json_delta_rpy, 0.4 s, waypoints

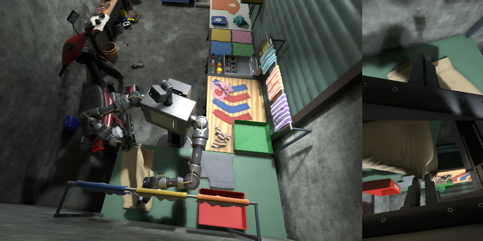R 343 -131 1020, -33 61 -72, -88 -48 0, 10. L 700 57 923, 77 -15 -62, -18 -98 0, 4. Base. Camera 635 336 2278, -45 -18 -88, -41 91 2

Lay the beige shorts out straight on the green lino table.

{"right": {"position": {"x": 33.1, "y": -115.6, "z": -113.9}, "rotation": {"roll": 1.3, "pitch": 1.0, "yaw": -4.0}, "grip": 0.05}, "left": {"position": {"x": 20.4, "y": -56.9, "z": -57.4}, "rotation": {"roll": 1.2, "pitch": 5.6, "yaw": -4.1}, "grip": 0.01}}
